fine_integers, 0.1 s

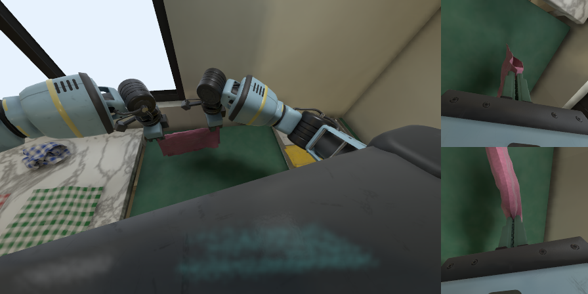R 514 -109 170, 18 0 -98, 98 -3 18, 2. L 522 87 171, 19 -1 -98, 98 -3 19, 2. Base. Camera 113 -22 609, 56 -17 -81, -29 -96 0
51441,-10859,17035,21635,20908,1890,201,52221,8708,17110,21568,20819,2003,204,0,0,0

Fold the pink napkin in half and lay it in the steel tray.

51312,-11558,17231,21251,21092,2035,345,51777,8003,17306,21273,20906,2140,356,-2,-5,0
